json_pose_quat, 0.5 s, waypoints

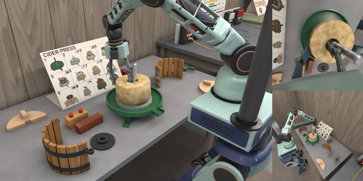R 513 111 157, -12 -6 -99, -85 -50 13, 71. Base. Camera -253 772 671, 62 -61 -49, -70 -71 1
{"arm": {"position": [0.513, 0.111, 0.157], "rotation": [0.056, 0.867, -0.494, -0.034], "gripper": 0.071}, "base": [0.000, 0.000, 0.000]}

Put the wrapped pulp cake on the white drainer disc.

{"arm": {"position": [0.512, 0.110, 0.174], "rotation": [0.179, 0.850, -0.485, -0.105], "gripper": 0.072}}
